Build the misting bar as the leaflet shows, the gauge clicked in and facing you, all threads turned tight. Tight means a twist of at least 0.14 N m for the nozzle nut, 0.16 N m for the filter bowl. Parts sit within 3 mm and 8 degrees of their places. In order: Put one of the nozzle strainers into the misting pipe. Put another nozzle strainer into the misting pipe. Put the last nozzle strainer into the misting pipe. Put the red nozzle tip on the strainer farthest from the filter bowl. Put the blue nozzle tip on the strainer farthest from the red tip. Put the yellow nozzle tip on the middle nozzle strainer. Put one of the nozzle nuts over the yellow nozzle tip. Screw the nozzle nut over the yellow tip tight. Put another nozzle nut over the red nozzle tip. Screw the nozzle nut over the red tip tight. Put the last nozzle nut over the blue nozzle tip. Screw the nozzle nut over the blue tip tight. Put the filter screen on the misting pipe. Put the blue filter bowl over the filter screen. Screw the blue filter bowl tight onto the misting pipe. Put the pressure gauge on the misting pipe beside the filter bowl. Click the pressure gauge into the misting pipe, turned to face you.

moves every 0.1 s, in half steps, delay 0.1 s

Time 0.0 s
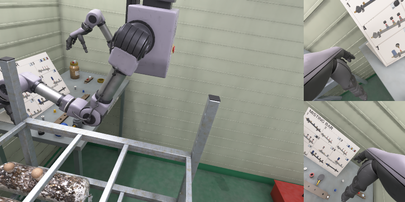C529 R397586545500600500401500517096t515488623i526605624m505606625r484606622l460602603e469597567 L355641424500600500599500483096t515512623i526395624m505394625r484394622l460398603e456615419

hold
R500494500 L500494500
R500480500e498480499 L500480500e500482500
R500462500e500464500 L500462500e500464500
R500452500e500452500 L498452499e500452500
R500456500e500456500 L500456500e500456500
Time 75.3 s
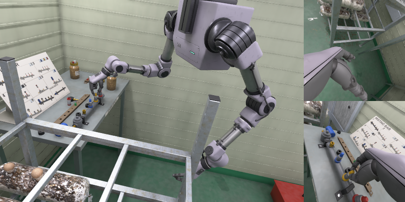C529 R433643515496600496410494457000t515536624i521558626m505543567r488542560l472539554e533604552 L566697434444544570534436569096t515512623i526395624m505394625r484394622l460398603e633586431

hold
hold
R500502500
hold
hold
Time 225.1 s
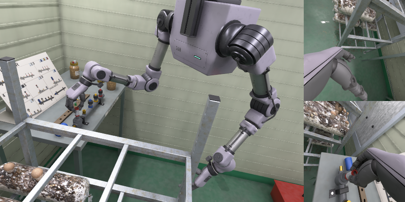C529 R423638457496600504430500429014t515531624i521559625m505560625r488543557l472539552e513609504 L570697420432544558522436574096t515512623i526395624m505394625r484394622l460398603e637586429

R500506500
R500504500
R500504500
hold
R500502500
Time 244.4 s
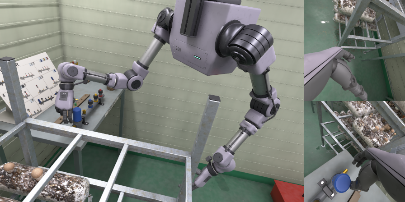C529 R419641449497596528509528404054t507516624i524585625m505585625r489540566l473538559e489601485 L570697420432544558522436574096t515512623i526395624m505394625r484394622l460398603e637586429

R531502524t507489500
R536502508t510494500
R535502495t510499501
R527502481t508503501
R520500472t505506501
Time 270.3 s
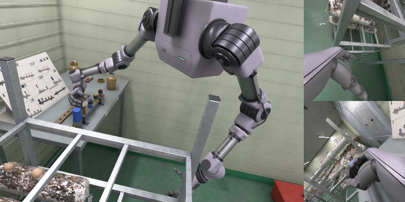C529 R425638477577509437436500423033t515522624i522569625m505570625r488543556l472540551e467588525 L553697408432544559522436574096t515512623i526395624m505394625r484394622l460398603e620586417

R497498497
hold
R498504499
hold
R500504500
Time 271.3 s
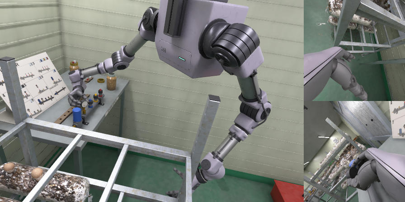C529 R425639477577509437436500423033t515522624i522569625m505570625r488543556l472540551e467589524 L553697408432544559522436574096t515512623i526395624m505394625r484394622l460398603e620586417

R500502500
R500504500
R500504500
R500504500
R500506500
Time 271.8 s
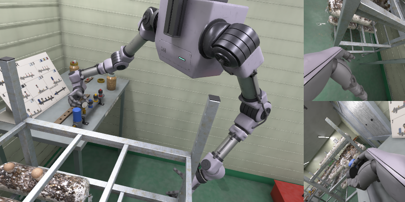C529 R425640477577509437436500423033t515522624i522569625m505570625r488543556l472540551e466589524 L553697408432544559522436574096t515512623i526395624m505394625r484394622l460398603e620586417

R500506500
R500508500
R500508500
R500508500
hold
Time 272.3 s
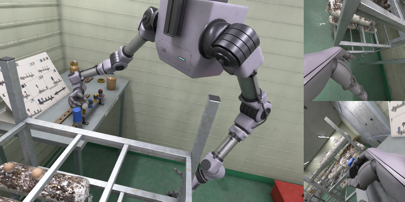C529 R425642477577509437436500423033t515522624i522569625m505570625r488543556l472540551e465589521 L553697408432544558522436574096t515512623i526395624m505394625r484394622l460398603e620586417

hold
Rt501521494i499490497m500489496
R500502500t501510498i500495499m500495498
Rt500499500i500501500m500500501
Rm500501500
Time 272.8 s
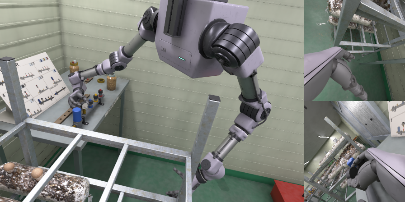C529 R425642477577509437436500423034t515521624i522569625m505570625r488543556l472540551e464589521 L553697408432544559522436574096t515512623i526395624m505394625r484394622l460398603e620586417

Ri500501500m500501500
Rt500500499i500501500m500501499
Rt500499500i500502500m500502500
R500498500t500495500i501507500m500506500r500499501l500499501
R500482500t500491500i501509500m500508500r500499505l500499504
R500468500502502501500t500494500m500507500r500499505l500499504
R501468503514512502500t500498500r500499505l500499505
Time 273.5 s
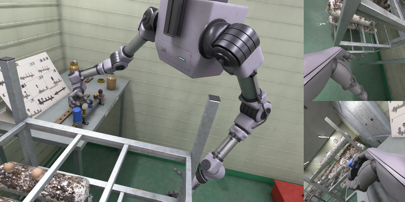C529 R425640477577509437437500423050t515514624i523578626m505578625r488542559l473539553e465589522 L553697408432544559522436574096t515512623i526395624m505394625r484394622l460398603e620586417

R503476503529524503500r500499505l500499504
R507484503542534504500r500499504l500499504
R506488500550540504500r500499503
R506492500552542504500
R506496500552542506500r500500501
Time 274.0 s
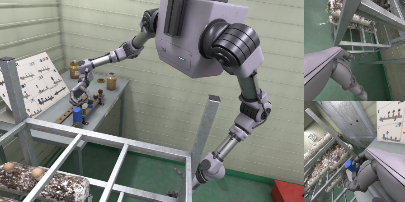C529 R425636477559534427420520444052t515513624i524580625m505580625r489540565l473538559e480577548 L553697408432544559522436574096t515512623i526395624m505394625r484394622l460398603e620586417

R507498499547538506500
R504496495533528505500
R502494494524520504500
R502496496523518503500
R503496497523518503500
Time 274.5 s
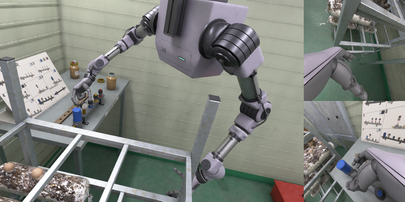C529 R425636477539561430408531476052t515513624i524580625m505580625r489540566l473538559e484558561 L553697408432544559522436574096t515512623i526395624m505394625r484394622l460398603e620586417

R503498497524522504500
R503498497533526505500
R502498496539532505500
R500496496543536507500
R500496496547538506500
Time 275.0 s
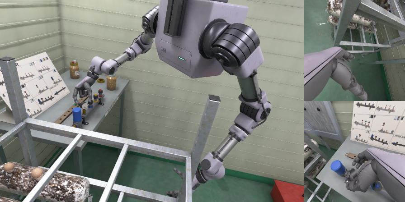C529 R426636476522580444405530506052t515513624i524580625m505580625r489540566l473538559e497569559 L553697408432544558522436574096t515512623i526395624m505394625r484394622l460398603e620586417

R502498494550538505500
R503498493550538505500
R505500489550538504500
R506502492553540502500
R505506487549536503500
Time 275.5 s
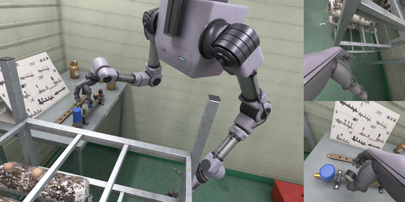C529 R426636476503598478414513549052t515513624i524580625m505580625r489540566l473538559e517605515 L553697408432544558522436574096t515512623i526395624m505394625r484394622l460398603e620586417

R504518491534524501500
R503528493522512500500
R501522498509504499500
hold
hold
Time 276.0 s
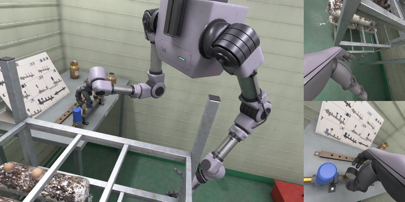C529 R426640476500600499422500563052t515513624i524580625m505580625r489540566l473538559e521610488 L553697408432544558522436574096t515512623i526395624m505394625r484394622l460398603e620586417

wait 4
Rt500502500i500498500m500498500
Rt500505500i500495500m500495500
Rm500495500
Rt500505500i500495500m500495500
Rt500504500i500495500m500495500
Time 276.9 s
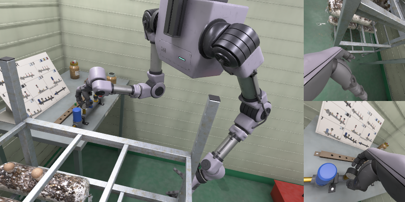C529 R426640476500600499422500563044t515517624i523576625m505576625r489540566l473538559e520610488 L553697408432544559522436574096t515512623i526395624m505394625r484394622l460398603e620586417

Rt500504500i500495500m500495500
Rt500504500i499495500m500495500
Rt500504500i499495500m500495500
Rt500504500i499495500m500495500
Rt500504500i499494500m500495500
